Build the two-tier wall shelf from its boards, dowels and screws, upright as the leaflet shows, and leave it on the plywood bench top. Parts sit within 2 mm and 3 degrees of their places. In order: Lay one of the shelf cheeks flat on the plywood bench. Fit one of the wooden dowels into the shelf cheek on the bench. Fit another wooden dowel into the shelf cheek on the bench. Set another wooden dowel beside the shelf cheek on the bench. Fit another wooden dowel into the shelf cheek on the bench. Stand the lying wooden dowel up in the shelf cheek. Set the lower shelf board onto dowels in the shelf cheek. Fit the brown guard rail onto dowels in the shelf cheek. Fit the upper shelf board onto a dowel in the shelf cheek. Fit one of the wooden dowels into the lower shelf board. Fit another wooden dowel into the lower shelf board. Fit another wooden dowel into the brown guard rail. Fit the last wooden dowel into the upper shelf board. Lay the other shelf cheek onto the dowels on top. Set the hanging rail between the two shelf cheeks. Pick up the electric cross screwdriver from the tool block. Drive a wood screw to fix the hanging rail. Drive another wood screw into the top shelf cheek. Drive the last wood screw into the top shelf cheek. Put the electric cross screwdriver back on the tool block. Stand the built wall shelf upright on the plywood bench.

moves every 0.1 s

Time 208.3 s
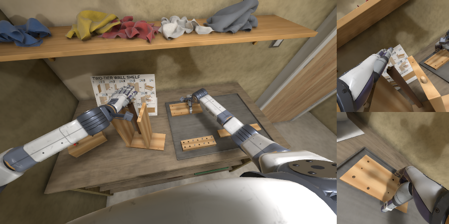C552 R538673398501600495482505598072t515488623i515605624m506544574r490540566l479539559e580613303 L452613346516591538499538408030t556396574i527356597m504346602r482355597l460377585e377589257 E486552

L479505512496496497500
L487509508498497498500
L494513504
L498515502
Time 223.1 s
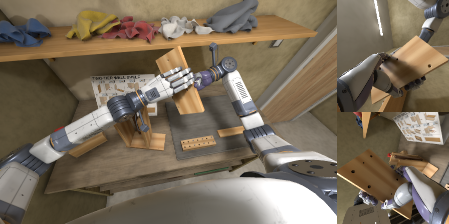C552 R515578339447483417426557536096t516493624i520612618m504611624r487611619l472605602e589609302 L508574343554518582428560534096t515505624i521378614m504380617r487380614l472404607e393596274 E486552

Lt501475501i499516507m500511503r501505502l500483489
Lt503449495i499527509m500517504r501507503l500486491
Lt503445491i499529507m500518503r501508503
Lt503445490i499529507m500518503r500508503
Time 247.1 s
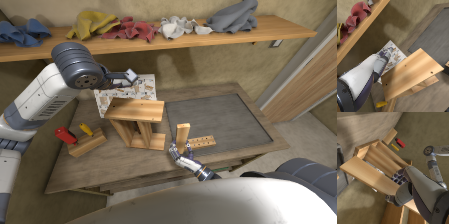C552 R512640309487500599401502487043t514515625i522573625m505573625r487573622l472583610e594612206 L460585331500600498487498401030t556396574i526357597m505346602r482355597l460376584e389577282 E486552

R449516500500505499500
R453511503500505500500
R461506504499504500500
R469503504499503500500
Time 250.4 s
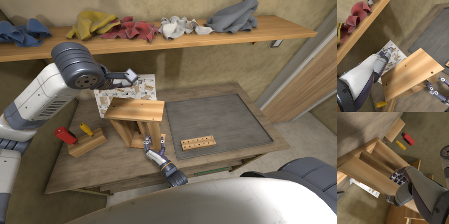C552 R483646318502500600400500502043t514515625i527572625m505573625r488573622l472583610e559626209 L460585331500600498487498401030t556396574i526357597m505346602r482355597l460376584e389577282 E486552

R500499501501500500500
R499499501502500501500
hold
R500500500
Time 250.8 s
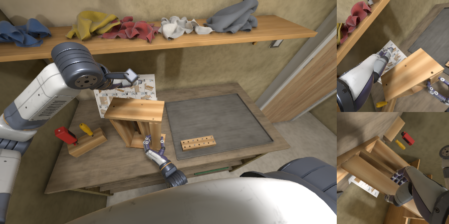C552 R483645319502498600400499502043t517515625i523573625m505573625r488572621l472583610e558626209 L460585331500600498487498401030t556396574i526357597m505346602r482355597l460376584e389577282 E486552

hold
hold
Rm500482494r501491498l500501499
hold
Rt506560469
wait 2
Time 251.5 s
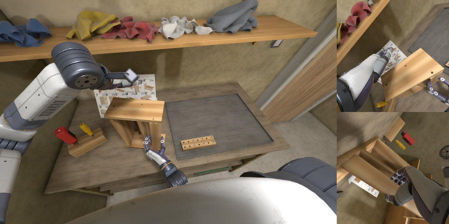C552 R483645319502498600400499501043t517515625i523573625m504573625r489572621l472584609e559626209 L460585331500600498487498401030t556396574i526357597m505346602r482355597l460376584e389577282 E486552

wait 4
R500500500500500499500
R500499500499500498500e502500501
R500499500499500497500
R500499500499500497500
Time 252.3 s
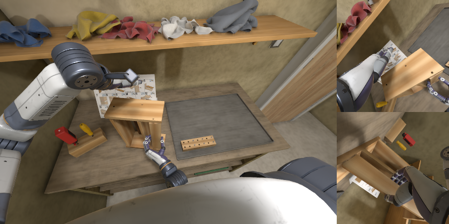C552 R483645319501499600400502501043t517515625i523573626m504573625r489572621l472584609e559626209 L461585331500600498487498401030t556396574i526357597m505346602r482355597l460376584e389577282 E486552

R500500500499500497500
R500500499499500497500
hold
R500499500
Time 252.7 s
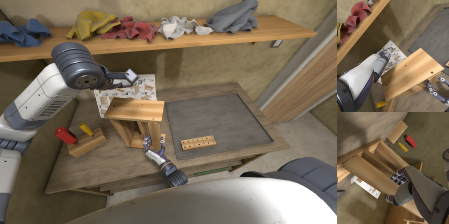C552 R483645318501501600400505501043t518515625i523573626m504573625r489572621l472584609e558626208 L461585331500600498487498401030t556396574i526357597m505346602r482355597l460376584e389577282 E486552

hold
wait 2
R500499500499501500500
R500499500499502499500
R500499500499501499500
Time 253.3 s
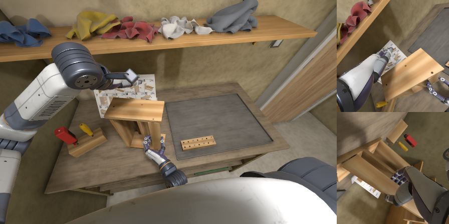C552 R483645318503501600400506503043t518515625i523573626m504573625r489572621l472584609e556625207 L460585331500600497487498401030t556396574i526357597m505346602r482355597l460376584e389577282 E486552

R499500500
hold
R500501500
R500501500
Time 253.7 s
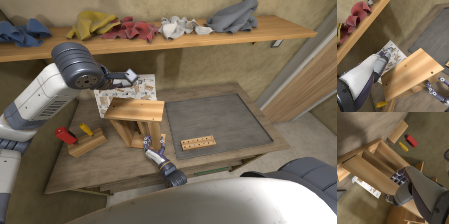C552 R483645319503502600400506503043t518515625i523573626m504573625r489572621l472584609e556625207 L460585331500600497487498401030t556396574i526357597m505346602r482355597l460376584e389577282 E486552

R500501500
hold
hold
hold
L499501503502503499500
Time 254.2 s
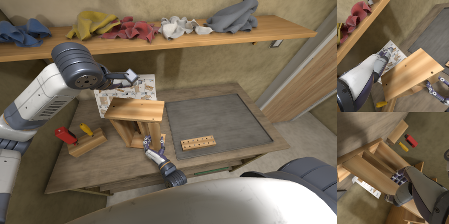C552 R483646319503502600400506503043t518515625i523573626m504573625r489572621l472584609e556625207 L461585331500600498487498401030t556396574i526357597m505346602r482355597l460376584e389577282 E486552

L497502506503506497500
L495504509505510495500
L493505512507513493500
L492506514508514493500
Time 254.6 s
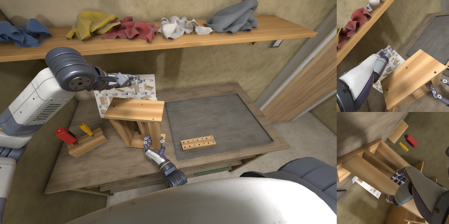C552 R483646319503502600400506503043t518515625i523573626m504573625r489572621l472584609e556625207 L459587335506600504474505404030t556396574i526357597m505346602r482355597l460376584e385580276 E486552

L492507514508515492500
L494510515508514493500
L495513516509514493500
L497516516510513493500
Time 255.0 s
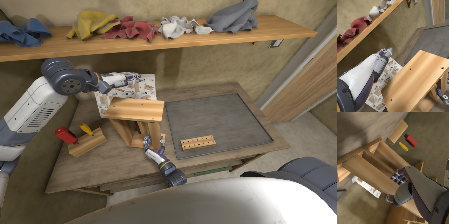C552 R483646319503502600400506503043t518515625i523573626m504573625r489572621l472584609e556625207 L457590342518598513456520412030t556396574i526357597m505346602r482355597l460376584e381586267 E486552

L497519516511513493500
L499522513512512494500
L500524510513511495500
L502524505514511495500
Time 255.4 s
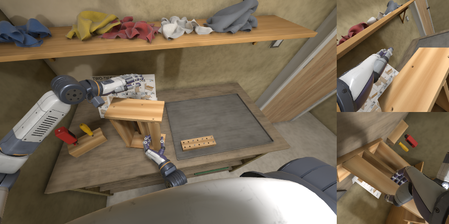C552 R483646319503502600400506503043t518515625i523573626m504573625r489572621l472584609e556625207 L457599348529592525444537426030t556396574i526357597m505346602r482355597l460376584e380593259 E486552

L502522501513511495500
L502522498511509496500
L501523497509507497500
L501520498505504498500
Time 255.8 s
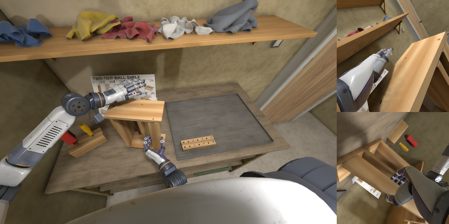C552 R483646319503502600400506503043t518515625i523573626m504573625r489572621l472584609e556625207 L458608348538586535437552442030t556396574i526357597m505346602r482355597l460376584e380599252 E486552

L500515499
L501511500
L501510500
L500511500
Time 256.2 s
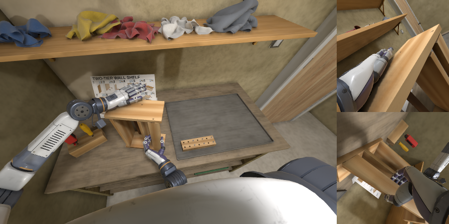C552 R483646319503502600400506503043t518515625i523573626m504573625r489572621l472584609e556625207 L458613348539585536437553443030t556396574i526357597m505346602r482355597l460376584e381601250 E486552

L500513499
L500515499
L500519500
L501523500
